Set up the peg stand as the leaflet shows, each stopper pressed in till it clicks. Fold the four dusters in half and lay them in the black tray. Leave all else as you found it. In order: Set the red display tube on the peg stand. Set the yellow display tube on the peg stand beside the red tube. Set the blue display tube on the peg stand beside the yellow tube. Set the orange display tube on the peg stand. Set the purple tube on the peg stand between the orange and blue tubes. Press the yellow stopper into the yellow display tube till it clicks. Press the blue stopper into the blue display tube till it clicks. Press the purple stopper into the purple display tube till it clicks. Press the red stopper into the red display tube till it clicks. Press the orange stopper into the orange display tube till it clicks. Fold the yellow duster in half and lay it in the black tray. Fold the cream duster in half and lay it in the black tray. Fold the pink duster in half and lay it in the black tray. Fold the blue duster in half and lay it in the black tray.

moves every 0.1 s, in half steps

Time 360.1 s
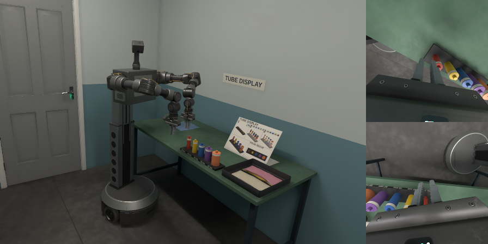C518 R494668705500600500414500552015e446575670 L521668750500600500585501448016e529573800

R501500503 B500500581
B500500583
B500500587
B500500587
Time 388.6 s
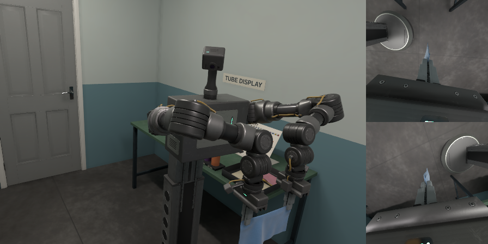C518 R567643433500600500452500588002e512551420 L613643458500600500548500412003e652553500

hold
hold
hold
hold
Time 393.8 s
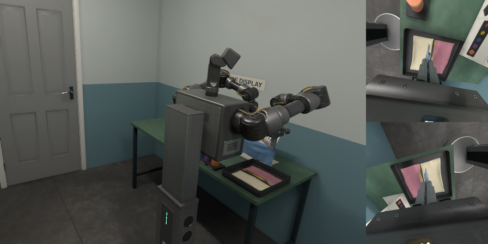C518 R647643605500600500420500440002e666551552 L615643646500600500581500559003e569553680

R497500501
hold
L500500500
hold
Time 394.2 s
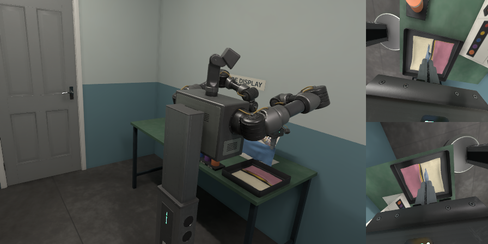C518 R646643605500600500420500440002e666551552 L615643647500600500581500559003e569553680

hold
hold
hold
R500500500
R502506501 L502506501
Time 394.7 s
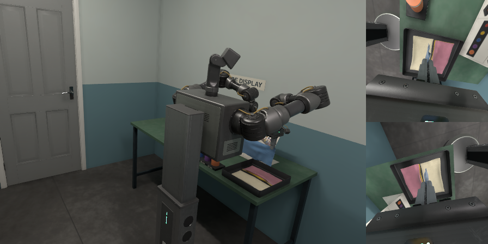C518 R646643605500600500420500440002e666551552 L615643647500600500581500559003e569553680

R505512504 L505512504
R508520507 L508522507
R513528512 L511528511
R516536513500498500500 L514536512500498500500
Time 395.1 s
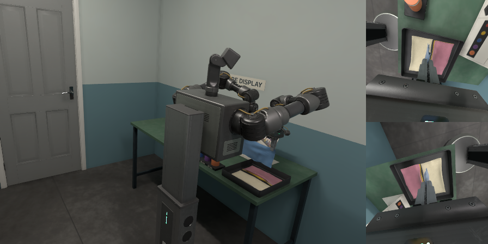C518 R648647606500600500420500440002e667554553 L616647648500600500581500559003e570555680

R517542516 L517542516
R519550517 L517552516500498500500
R521558517 L517558516
R520562515 L517562516500498500500
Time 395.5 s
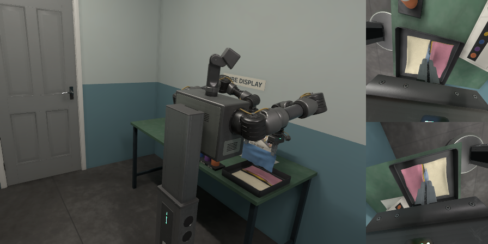C518 R652656609500600500420500440002e667561556 L620657651500600500580500560003e573563680

R514564512 L514564512
R510562508 L510562508
R505556504e499534513 L505556504e507534499
R502548501 L502548501e509526495
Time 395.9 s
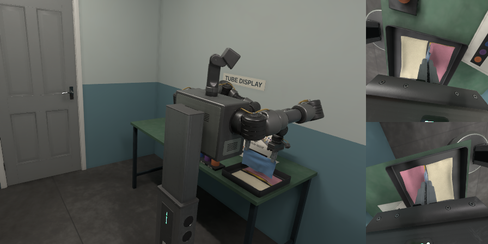C518 R654669611500600500420500440002e667570559 L622669653500600500580500561003e575571679

R500542500 L500542500
R500536500 L500536500
R502530501 L499530502
R500524500500498500500 L500522500
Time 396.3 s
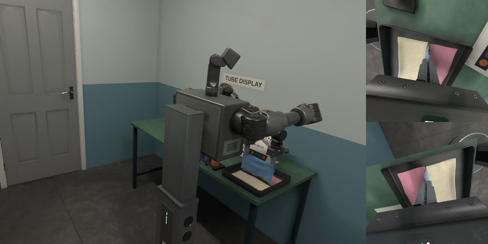C518 R654676611500600500420500439002e667575561 L622676653500600500580500561003e576576679

R500516500 L498516499
L500506500
hold
L500500500
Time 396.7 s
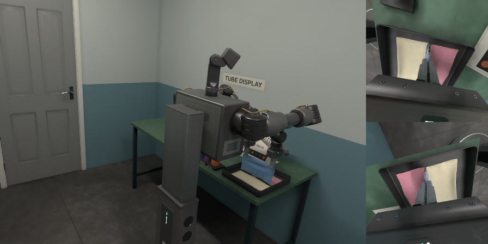C518 R654678611500600500421500439002e667577561 L622678653500600500580500561003e576578678

hold
R500500500
hold
hold
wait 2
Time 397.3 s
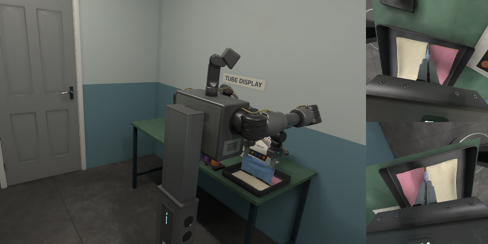C518 R654678611500600500421500439002e667577561 L622678653500600500580500561003e576578678

R498506499 L498504499
R497512497 L496512498
R493520495 L493520495
R492522493 L492524494
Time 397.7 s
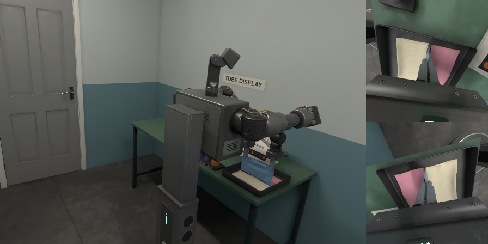C518 R653681611500600500421500439002e667578561 L622681652500600500580500561003e577579678

R489524491 L487524490
R486524488 L485522489
R482520486 L482520486
R481518483 L480520485
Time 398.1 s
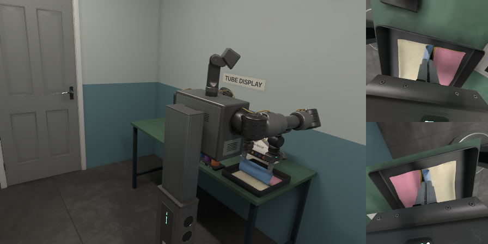C518 R650685608500600500421500439002e667582561 L619685650500600500580500561003e576583679

R479518483 L478518485
R481518483 L480518485
R480518485 L480520485
R482520486 L482520486
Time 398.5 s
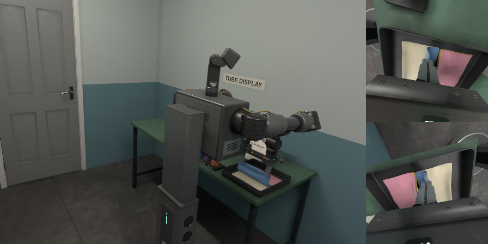C518 R647689606500600500421500439002e668585560 L615689647500600500580500561003e576586679

R482522486 L482520486
R484522487e497512503 L484522487
R484522487e499512502 L484524487
R484524487e497516503 L484524487
